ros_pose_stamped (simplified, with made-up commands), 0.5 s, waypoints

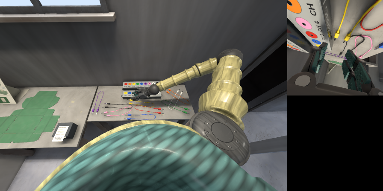R 607 -222 97, 51 60 -62, -77 64 0, 50. Base. Head -30 54. Camera 113 -38 839, 50 -29 -81, -51 -86 0
pose: {position: {x: 0.6074, y: -0.2221, z: 0.0969}, orientation: {x: -0.381, y: 0.815, z: 0.184, w: 0.397}}
gripper: {position: 0.0498}
base: {forward: 0.0000, left: 0.0000, turn_left: 0.000}
head: {pan: -0.532, tilt: 0.950}

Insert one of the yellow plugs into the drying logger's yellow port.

pose: {position: {x: 0.6105, y: -0.2271, z: 0.0907}, orientation: {x: -0.380, y: 0.813, z: 0.187, w: 0.399}}
base: {forward: 0.0001, left: 0.0000, turn_left: 0.000}
head: {pan: -0.529, tilt: 0.948}
